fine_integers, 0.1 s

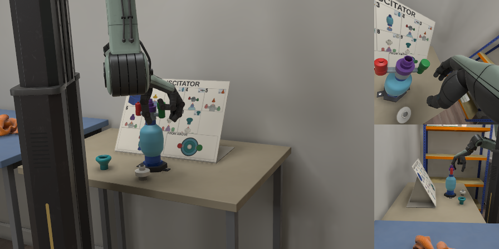R 164 227 966, 2 3 -100, 94 33 3, 61, tips 19 16 149, 31 96 150, 8 96 150, -13 48 79. Base. Camera 247 -1263 1328, 0 97 -25, 100 -1 -4
16395,22715,96604,-18118,-25601,-599,6102,1928,1605,14859,3095,9585,14991,797,9650,14965,-1330,4842,7941,0,0,0

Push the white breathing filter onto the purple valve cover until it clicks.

14478,22311,93712,-20163,-24117,-411,6135,1943,1624,14859,3023,9626,14991,794,9655,14960,-1328,4842,7952,3,0,1
